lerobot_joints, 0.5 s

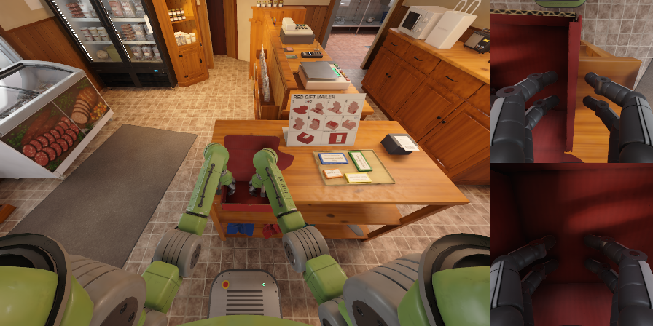R joints -16 -10 63 48 44 -125 -28, 495 -78 876, 0 -1 -100, 3 100 -1, 35, tips 19 -27 146, 18 24 145, -18 26 145, -18 -26 145. L joints -13 -16 71 51 50 -134 -28, 485 99 916, 1 -1 -100, 2 100 -1, 34, tips 18 25 146, 18 -25 146, -18 -25 146, -18 25 146. Torso joints 760. Base. Head 0 52. Camera 105 0 1600, 62 0 -78, 0 -100 0
{"right_j1.pos": -16.3, "right_j2.pos": -10.3, "right_j3.pos": 62.6, "right_j4.pos": 48.4, "right_j5.pos": 43.7, "right_j6.pos": -125.4, "right_j7.pos": -27.8, "right_grip.pos": 28, "right_thumb_x.pos": 18.6, "right_thumb_y.pos": -27.3, "right_thumb_z.pos": 145.5, "right_index_x.pos": 18.4, "right_index_y.pos": 23.8, "right_index_z.pos": 144.9, "right_middle_x.pos": -18.4, "right_middle_y.pos": 25.8, "right_middle_z.pos": 145.0, "right_ring_x.pos": -18.4, "right_ring_y.pos": -26.4, "right_ring_z.pos": 145.3, "left_j1.pos": -13.4, "left_j2.pos": -15.9, "left_j3.pos": 70.8, "left_j4.pos": 51.3, "left_j5.pos": 50.3, "left_j6.pos": -134.0, "left_j7.pos": -28.1, "left_grip.pos": 27, "left_thumb_x.pos": 18.2, "left_thumb_y.pos": 24.6, "left_thumb_z.pos": 146.3, "left_index_x.pos": 18.4, "left_index_y.pos": -25.5, "left_index_z.pos": 146.5, "left_middle_x.pos": -18.4, "left_middle_y.pos": -24.5, "left_middle_z.pos": 146.3, "left_ring_x.pos": -18.4, "left_ring_y.pos": 24.8, "left_ring_z.pos": 146.1, "t1.pos": 759.8, "forward.pos": 0.0, "left.pos": 0.0, "turn_left.pos": 0.0, "pan.pos": 0.0, "tilt.pos": 51.7}

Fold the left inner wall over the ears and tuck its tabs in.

{"right_j1.pos": -16.2, "right_j2.pos": -10.2, "right_j3.pos": 61.5, "right_j4.pos": 48.3, "right_j5.pos": 43.2, "right_j6.pos": -124.3, "right_j7.pos": -28.5, "right_grip.pos": 34, "right_thumb_x.pos": 18.8, "right_thumb_y.pos": -29.8, "right_thumb_z.pos": 146.5, "right_index_x.pos": 18.4, "right_index_y.pos": 29.4, "right_index_z.pos": 146.7, "right_middle_x.pos": -18.4, "right_middle_y.pos": 28.8, "right_middle_z.pos": 146.8, "right_ring_x.pos": -18.4, "right_ring_y.pos": -28.9, "right_ring_z.pos": 146.1, "left_j1.pos": -5.7, "left_j2.pos": -19.1, "left_j3.pos": 81.8, "left_j4.pos": 48.2, "left_j5.pos": 64.6, "left_j6.pos": -141.6, "left_j7.pos": -27.1, "left_grip.pos": 27, "left_thumb_x.pos": 18.2, "left_thumb_y.pos": 24.4, "left_thumb_z.pos": 146.3, "left_index_x.pos": 18.4, "left_index_y.pos": -24.7, "left_index_z.pos": 146.5, "left_middle_x.pos": -18.4, "left_middle_y.pos": -24.1, "left_middle_z.pos": 146.4, "left_ring_x.pos": -18.4, "left_ring_y.pos": 24.3, "left_ring_z.pos": 146.2, "t1.pos": 759.1, "forward.pos": 0.2, "left.pos": 0.0, "turn_left.pos": 0.0, "pan.pos": 0.0, "tilt.pos": 51.7}
